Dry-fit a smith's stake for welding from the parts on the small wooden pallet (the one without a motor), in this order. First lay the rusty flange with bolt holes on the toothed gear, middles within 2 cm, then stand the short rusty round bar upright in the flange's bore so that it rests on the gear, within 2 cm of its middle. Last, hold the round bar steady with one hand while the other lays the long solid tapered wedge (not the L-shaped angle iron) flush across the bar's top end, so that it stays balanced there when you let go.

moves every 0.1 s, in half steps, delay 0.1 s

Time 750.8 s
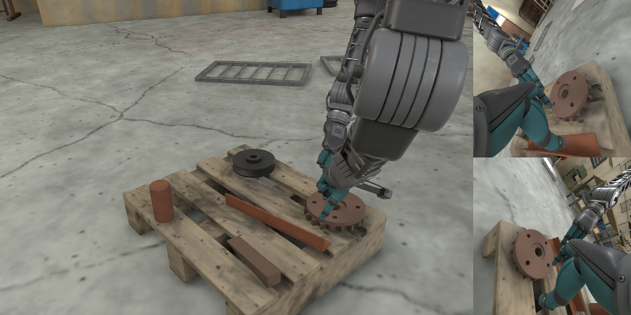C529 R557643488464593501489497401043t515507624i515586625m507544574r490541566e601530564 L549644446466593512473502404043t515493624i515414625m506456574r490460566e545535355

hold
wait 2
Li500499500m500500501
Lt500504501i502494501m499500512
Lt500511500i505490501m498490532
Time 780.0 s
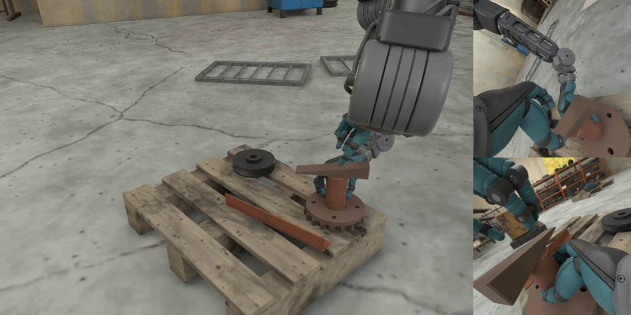C529 R562649469479550416403501524047t515516624i524578625m506578625r489543556e598544533 L562618465461591511477502403060t515491624i524416625m507416626r490460566e545538359

Rt500497500i500503500m500503500 L505448457e518460445
Rt500496500i500505500m500505500 L504446455e532456439
R503498507t499485499i500516500m500515500r500498504 L504448455e532454442
R505496521t499485499i500512500m500512500r501497506 L504454462e533458452
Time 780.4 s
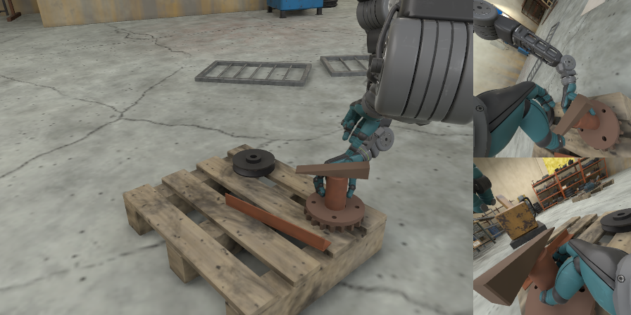C529 R562649470479550416403500524055t516512625i524582625m506581625r489543556e598544533 L564607456461592511477502403060t515491624i524416625m507416626r490460566e550530347

R510496538t500491500r501497507 L501466470e533466462
R514496553t500499500r500499506 L500482486e523480477
R516492562 L501494498
R516482562
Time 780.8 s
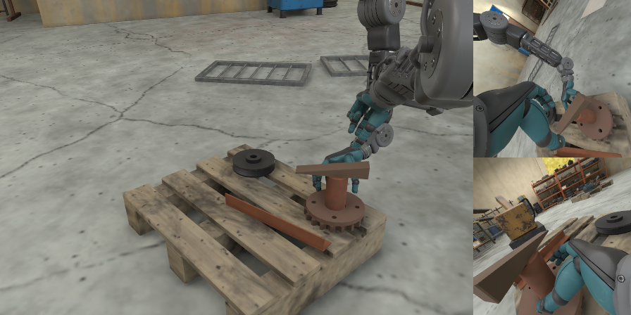C529 R564648477479550416403500524080t515499624i524594625m506593625r490540564e599542538 L564599449461592511477502403060t515491624i524416625m507416626r490460566e556523339

R514468558r500500501
R513454552
R513446548
R513452541
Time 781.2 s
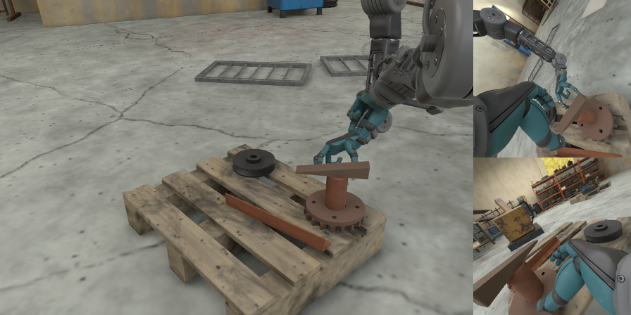C529 R566642489479550416403500524078t515500624i524594625m506593625r490540566e605535549 L564599449461591511477502403060t515491624i524416625m507416626r490460566e556522339

R509464530
R501480516499500502500
hold
hold
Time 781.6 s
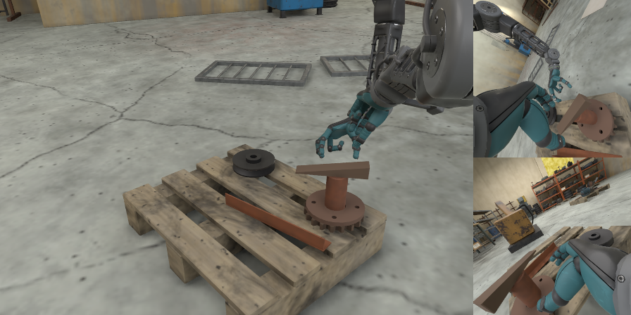C529 R568634497479550416403500524078t515500624i524594625m506593625r490540566e609528556 L564599449461591511477502403060t515491624i524416625m507416626r490460566e556522339

R501502498
hold
R502500501
hold
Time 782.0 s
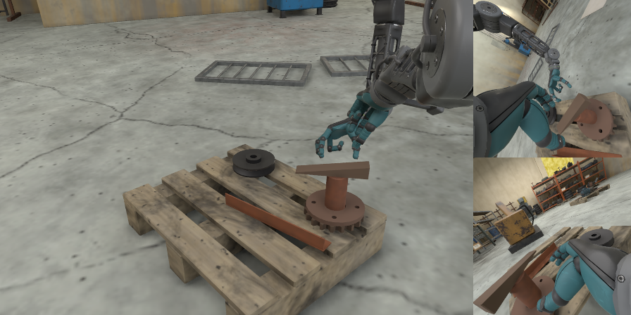C529 R568634496479550416403500524078t515500624i524594625m506593625r490540566e609528556 L564599449461592511477502403060t515491624i524416625m507416626r490460566e556522339

R499500497 L499500497
hold
hold
hold
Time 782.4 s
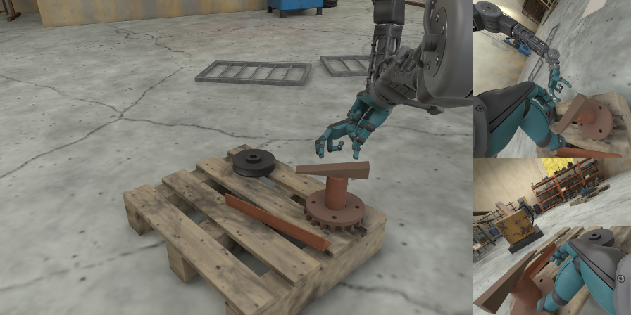C529 R568634496479550416403500524078t515500624i524594625m506593625r490540566e609528556 L564599449461592511477502403060t515491624i524416625m507416626r490460566e556522339

hold
R500500500
hold
hold
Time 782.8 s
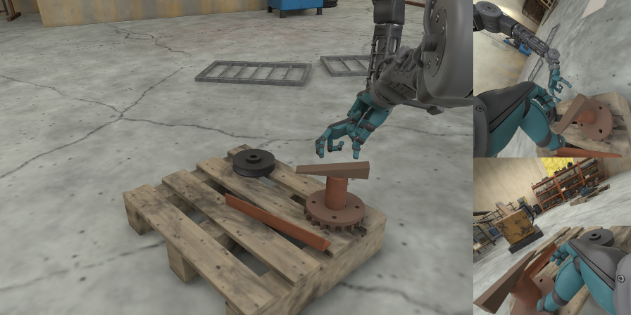C529 R568634496479550416403500524078t515500624i524594625m506593625r490540566e609528556 L564599449461592511477502403060t515491624i524416625m507416626r490460566e556522339

hold
hold
hold
hold
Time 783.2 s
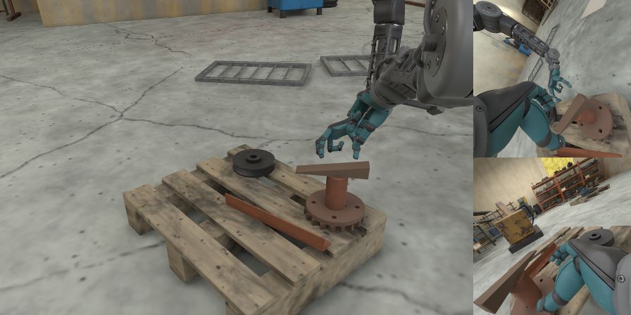C529 R568634496479550416403500524078t515500624i524594625m506593625r490540566e609528556 L564599449461592511477502403060t515491624i524416625m507416626r490460566e556522339

done
